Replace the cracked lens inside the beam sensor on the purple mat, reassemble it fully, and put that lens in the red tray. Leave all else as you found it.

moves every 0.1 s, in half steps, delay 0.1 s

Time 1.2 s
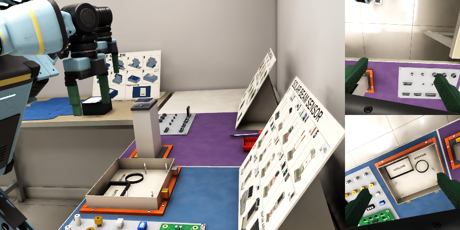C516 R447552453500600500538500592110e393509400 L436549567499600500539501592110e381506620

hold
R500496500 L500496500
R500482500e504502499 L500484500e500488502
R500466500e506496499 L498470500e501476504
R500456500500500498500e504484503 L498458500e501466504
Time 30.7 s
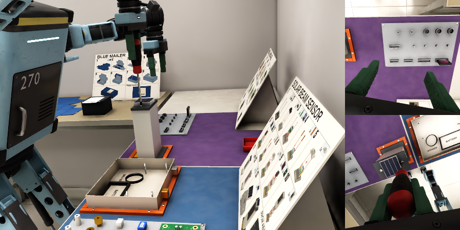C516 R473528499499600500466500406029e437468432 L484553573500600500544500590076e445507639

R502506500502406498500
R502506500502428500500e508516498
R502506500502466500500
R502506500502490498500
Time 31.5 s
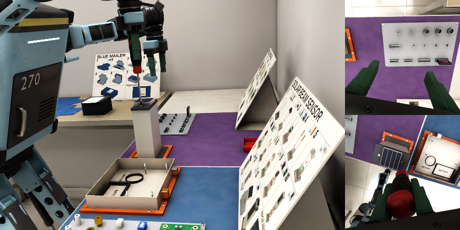C516 R473528499499600500535500406029e439473430 L484553573500600500544500590076e445507640

R502506500502410500500
R502506500502400500500
R502506500502398500500
R500504500502398500500e506518494
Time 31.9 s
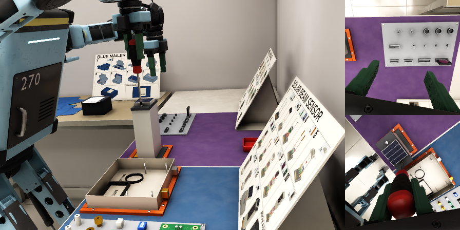C516 R473528499499600499586500448029e441477430 L484553573500600500544500590076e445507640

R500504500502400498500
R500504502500398500500
R502504502500398500500
R502504500502400500500
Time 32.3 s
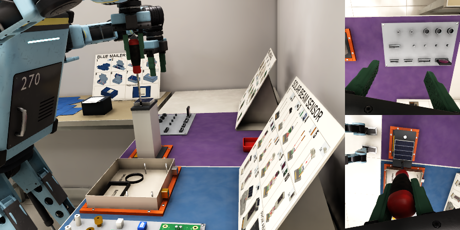C516 R473528499500600498597500522029e443481430 L484553573500600500544500590076e445507640

R500504500502398500500
R500504500500398500500e504514498
R500504500500398500500
R500504500500398500500
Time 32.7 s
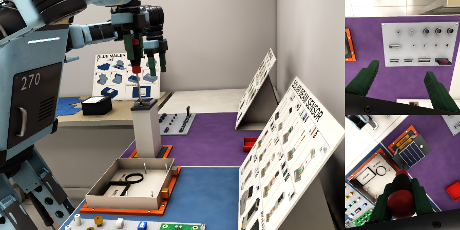C516 R473528499501600499555500584029e444485429 L484553573500600500544500590076e445507640

R500504500500398500500
R500504500500400500500
R500504500500400500500
R500504500500398500500e502510498
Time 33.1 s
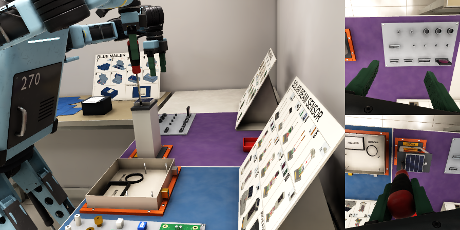C516 R473528499501600500482500598029e445489429 L484553573500600500544500590076e445507640

R500504500500420500500
R500504500500462500500
R500504500500490500500
hold
